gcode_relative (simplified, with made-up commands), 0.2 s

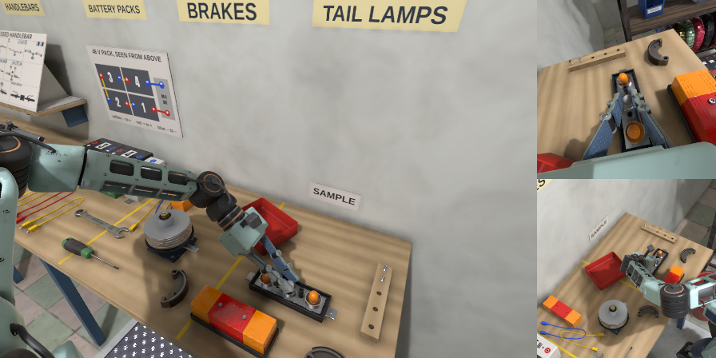R 473 65 52, 19 -72 -67, -97 -25 0, 20. Camera 135 -193 608, 61 57 -55, 68 -73 -1

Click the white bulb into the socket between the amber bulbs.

G91 G1 X0.0 Y0.1 Z8.1 A0.0 B0.0 C0.0 S0.3
